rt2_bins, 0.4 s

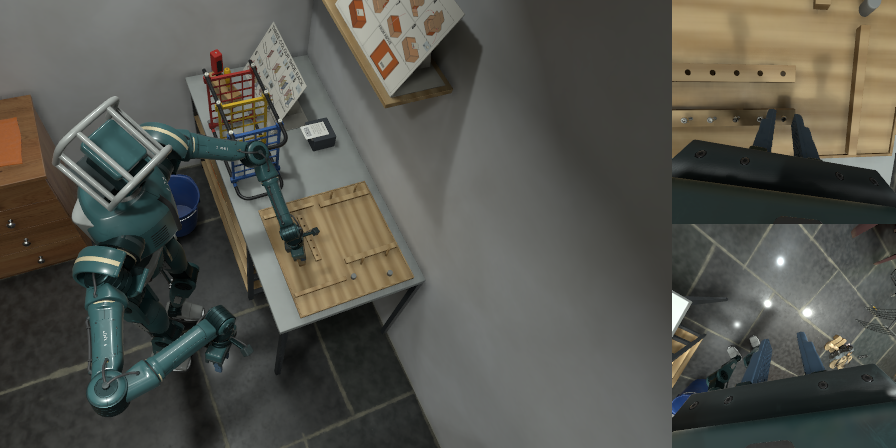R 367 -345 366, 3 -27 -96, -16 -95 26, 36. L 541 185 69, 28 9 -95, 31 -95 0, 23. Base. Camera 537 -702 1854, 6 51 -86, 98 13 14

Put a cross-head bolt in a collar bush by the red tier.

0 128 128 128 128 128 128 171 127 127 113 128 128 128 202 128 128 128
